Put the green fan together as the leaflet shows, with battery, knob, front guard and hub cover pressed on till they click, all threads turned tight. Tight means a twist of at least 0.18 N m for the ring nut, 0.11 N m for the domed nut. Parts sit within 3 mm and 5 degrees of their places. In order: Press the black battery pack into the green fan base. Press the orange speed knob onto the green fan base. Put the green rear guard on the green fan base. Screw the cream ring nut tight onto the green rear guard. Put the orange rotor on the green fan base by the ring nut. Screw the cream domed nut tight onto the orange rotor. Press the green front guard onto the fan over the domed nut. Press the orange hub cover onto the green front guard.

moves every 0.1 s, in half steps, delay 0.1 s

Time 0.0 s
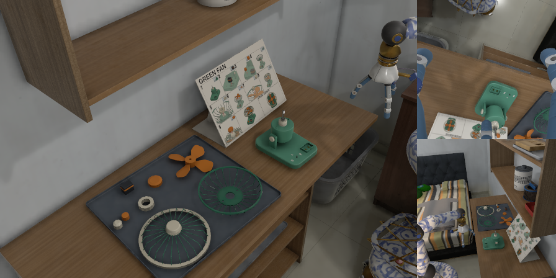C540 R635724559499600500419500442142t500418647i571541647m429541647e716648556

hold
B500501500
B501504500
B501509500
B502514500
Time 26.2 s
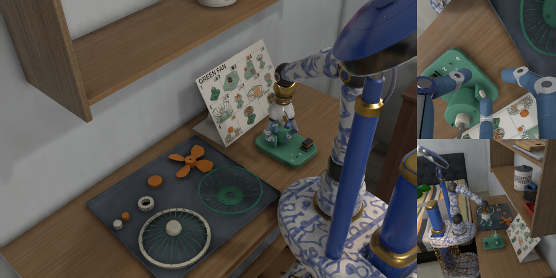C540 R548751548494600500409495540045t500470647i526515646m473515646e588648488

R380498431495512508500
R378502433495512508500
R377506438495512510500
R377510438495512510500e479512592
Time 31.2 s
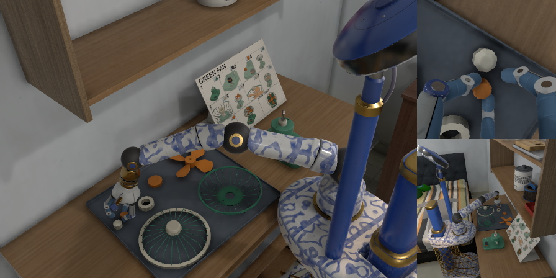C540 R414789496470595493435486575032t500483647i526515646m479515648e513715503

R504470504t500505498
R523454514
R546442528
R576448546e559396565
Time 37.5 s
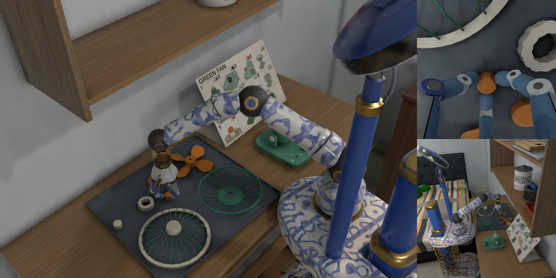C540 R452790519500600499427500568023t500480646i518510646m484509646e526695521

Rt500514494i483490491m518490490
R502496500t500517492i479488488m521488487
R502482502t500513494i483490490m518490490
R506466504t500511495i486492492m514492492
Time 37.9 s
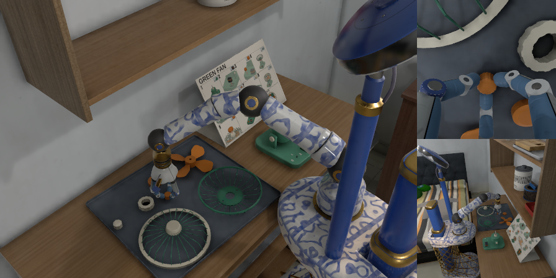C540 R452789519500600499427500568019t500482646i516509646m485508645e526694521

R527452510t500508496i489494494m511494494
R552446518t500507497i491495496m509495496
R583444530500498500500t500506497i492495496m508496496
R605448536498496498500
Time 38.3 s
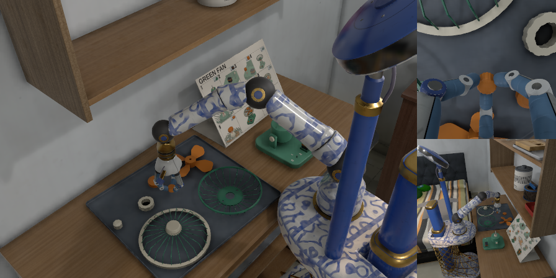C540 R457780521499600500426500568020t500482646i516510646m485508646e533686522

R616456541498496498500
R620462543500496498500m509496496e599432510
R622468542500494498500t500508497i490494495m511495495
R624472542498494498500t500509496i489493494m512494494
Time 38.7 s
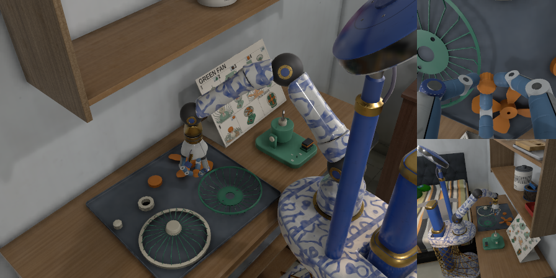C540 R481770529499600500424499565020t500482646i517510646m484508646e553669525

R624476542498496498500
R624478542500496498500
R624482544500494498500
R624486544498494498500t500508497i490494495m511494495
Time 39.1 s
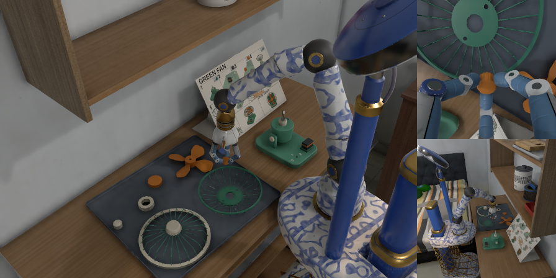C540 R508765538499600500422499562020t500482646i516509645m485508646e574657520

R624488542498496498500
R624492542500496498500
R624496542500494498500t500507497i491495495m510495495
R624502544500494498500t500506497i492496496m508496496
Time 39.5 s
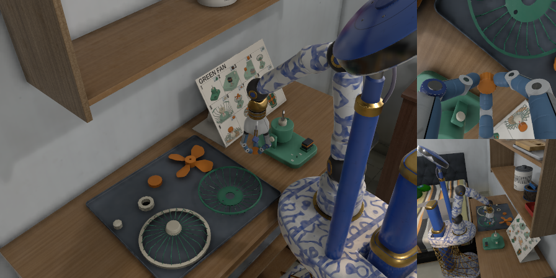C540 R535763546499600499420499559020t500482646i516509645m485508646e587650508

R622510544500496498500t500505498i493496497m507497497
R618520541500496498500i494496497m506497497
R603532536500496498500i493496497m508496497
R582544528m508496496e529508540
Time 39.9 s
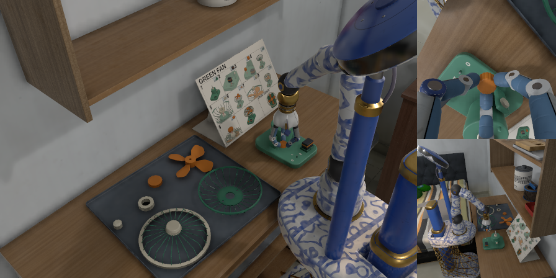C540 R561765555499600499417500556021t500482646i517510646m484508646e592649502

R550546518e526510544
R523540508e515510539
R506528502m507497497e506506528
R502518500
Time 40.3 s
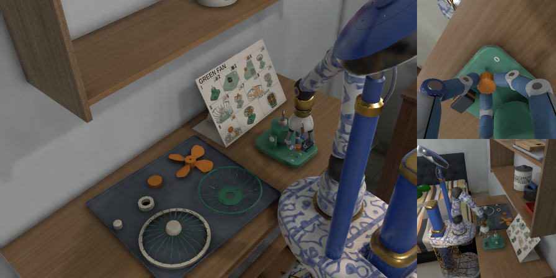C540 R573774559499600499417500556021t500482646i517510646m485508646e597651511

R500508500
Ri494496497
R500500500m506497497
Rt500505498
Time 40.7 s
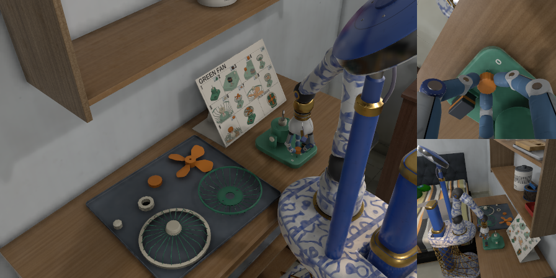C540 R573777559500600499417500556021t500482646i517510646m485509646e597652513

R500502500
R498512500500500498500
R498522500498498494500i493496497m507496497
R498522500t500506498i492496497
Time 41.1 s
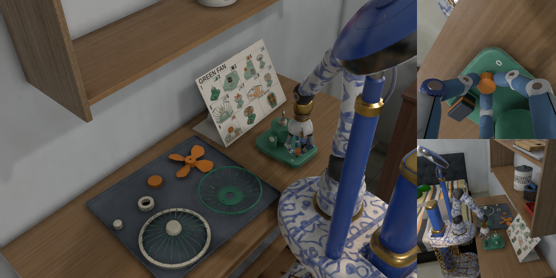C540 R573779559501600499417502555021t500482646i517510646m484509646e597652515

R498516500t500506497
R500508498
Rt500505498i494496497m507497497
R500500500t500504498m506497497
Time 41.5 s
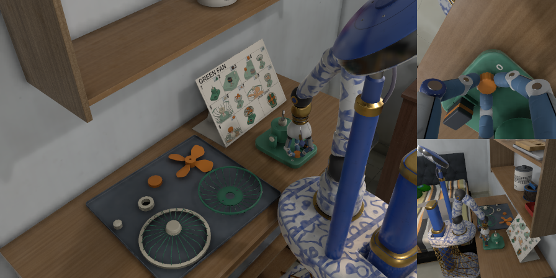C540 R573782559502600498416503555021t500482646i517510646m484509646e597654519

Rt500505498i493495496m508496496
R500502500t500509496i488493494m512494494
R500508500t500521488i474485482m527485482
R500514500t500533477i461478465m539478464
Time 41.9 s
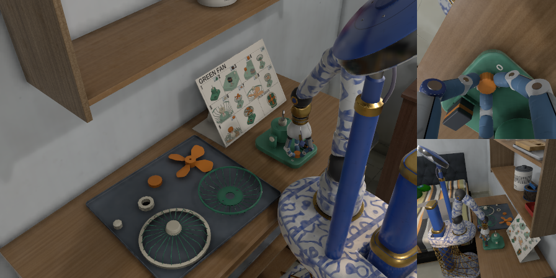C540 R573782559502600498416503555020t500482646i516510645m485508646e597654519

R500518500t500536473i459476458m542476457
R502520500
R502524500
R500528500i460476460
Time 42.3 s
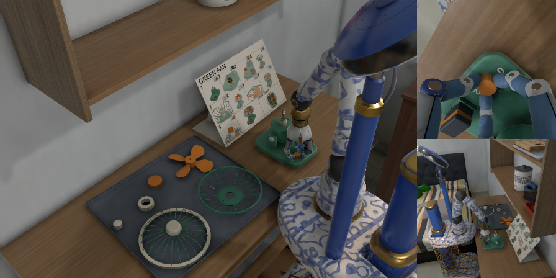C540 R573785559502600498416503555017t500484644i515509644m486507644e596655522

R500526500t500534475i460476461
Rm541478461
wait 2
R500526500
R500528500
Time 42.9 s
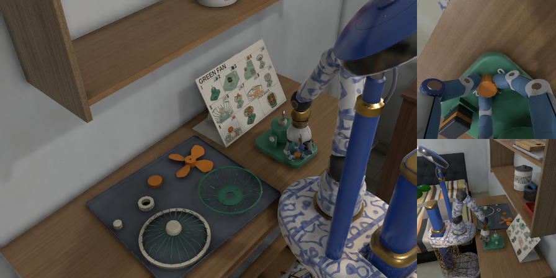C540 R573786559502600499416503555016t500484644i515509643m486506643e596655523

R500530500
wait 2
R500518500
R500510500
R500502500
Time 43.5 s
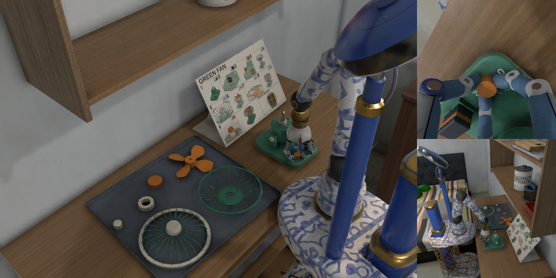C540 R573786559502600498416503555016t500484644i515509643m486506643e596655523

R500496500
R500494500
R500494500
R500494500m541478459
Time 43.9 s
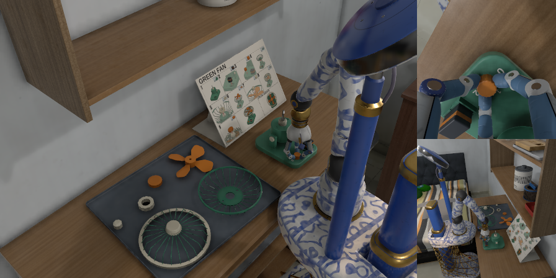C540 R573785559502600498416503555017t500483644i515509644m485506644e596655522

R500494500
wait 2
R500496500t500519490i475486484m525486483
Rt500499500i499500500m501500500
R500498500i500501500m499500500
R500498500t500499500i501501500m499500500
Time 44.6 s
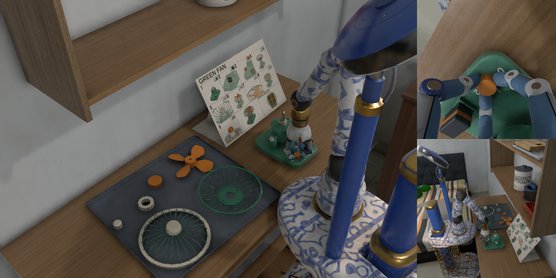C540 R573785559502600498416503555020t500482645i517509646m484507645e596655522

R500494500t500499499i500501499m499500499
R500490500t500498499i501501499m499501499
R500482500t500490501i508505500m491506501
R500474500t500483502i515509501m483512501
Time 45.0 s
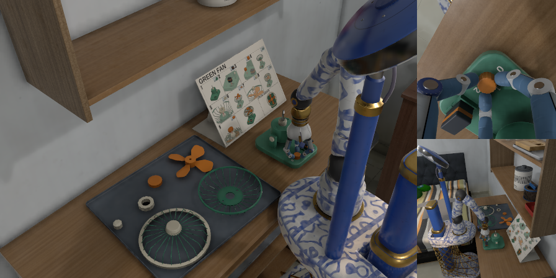C540 R573783559502600498417503555025t500479644i519510645m482508645e596654521

R500468498t500479502i517510501m481512501
R498462498t500480501i518510501m482512501
R494456494t500481500i517510500m484510500
R485454491500502500500t500481500i517510500m484510500
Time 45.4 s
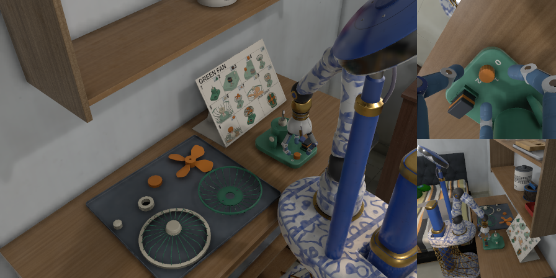C540 R573775559502600498417503555070t500456647i537521646m463521646e596652514

R473458484t500481500i517510500m483510500
R464462477t500481500i517510500m483510500
R456466471500502502500t500484500i517510500m483510500
R449472468t500485501i516510500m484509500
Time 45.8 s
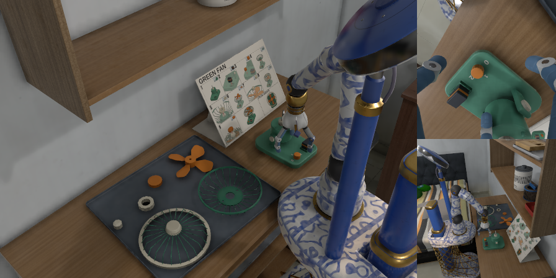C540 R566766555503600499417503556117t500433647i557533647m443533647e593649503

R447478464500502500500
R445482464t500492500m494503500
R443486464498502502500
R443492464498504502500t500498499
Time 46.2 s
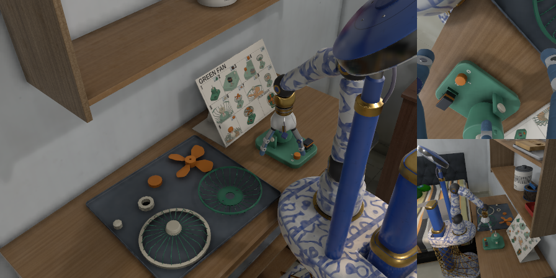C540 R554761547502600499418502557142t500419647i571541647m429541647e589648496

R443494464500504502500
R443496464
R443500464500502502500
R443502464
